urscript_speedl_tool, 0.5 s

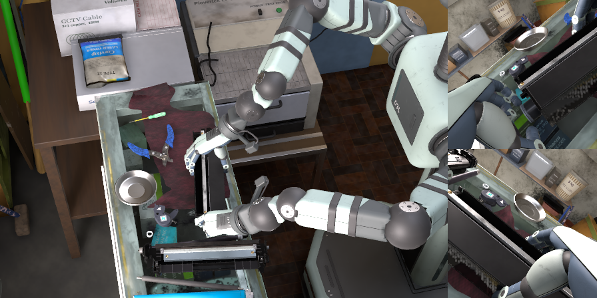R -1 1466 1020, 1 97 -24, -100 0 -5, 65, tips 12 0 105, 17 77 105, 4 78 105, -10 78 102. L 23 1479 874, 0 94 33, 100 -1 2, 23, tips 14 -15 90, 13 -64 91, 5 -37 63, -8 -34 56. Camera 1500, 2 80 59, 100 -2 0

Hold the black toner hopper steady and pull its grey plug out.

speedl(in_tool([0.000, 0.000, 0.000, 0.00, 0.00, 0.00]), a=5) # right
rq_move(94) # right
set_thumb([0.000, 0.000, 0.000]) # right
set_index([0.000, 0.000, 0.000]) # right
set_middle([0.000, 0.000, 0.000]) # right
set_ring([0.000, 0.000, 0.000]) # right
speedl(in_tool([0.008, -0.001, 0.003, 0.00, 0.00, 0.00]), a=5) # left
rq_move(183) # left
set_thumb([0.000, 0.000, 0.000]) # left
set_index([0.000, 0.000, 0.000]) # left
set_middle([0.000, 0.000, 0.000]) # left
set_ring([0.000, 0.000, 0.000]) # left
